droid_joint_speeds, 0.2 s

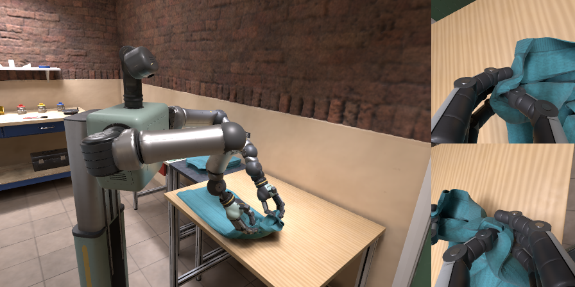R joints 100 -15 -126 104 -69 -36 -21, 501 68 90, 64 1 -77, -46 -79 -40, 3, tips 0 -12 145, 23 -2 145, 0 9 148, -23 1 146. L joints 83 54 -109 105 -28 -19 153, 621 190 91, 53 -33 -78, -81 -46 -35, 0, tips 0 5 144, 23 3 143, 0 -13 149, -23 3 144. Torso joints 791. Base. Camera 449 -870 737, -11 95 -30, 99 13 4

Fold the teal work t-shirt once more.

[0.03, 0.16, -0.06, 0.03, 0.15, -0.04, -0.18, 1.00, 0.000, 0.000, 0.000, 0.000, 0.000, 0.000, 0.000, 0.000, 0.000, 0.000, 0.000, 0.000, -0.02, -0.18, 0.05, -0.16, -0.04, 0.01, 0.06, 1.00, 0.000, 0.000, 0.000, 0.000, 0.000, 0.000, 0.000, 0.000, 0.000, 0.000, 0.000, 0.000, 0.000, -0.047, 0.044, 0.00]
